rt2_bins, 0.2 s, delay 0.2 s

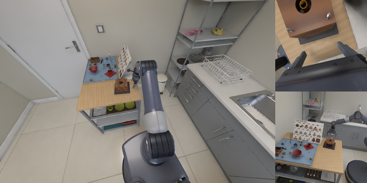R 677 -92 55, 7 29 -95, 96 -27 -1, 110. Base. Camera 13 124 747, 60 -24 -76, -38 -93 0

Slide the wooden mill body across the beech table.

0 129 134 118 128 128 128 0 128 128 128
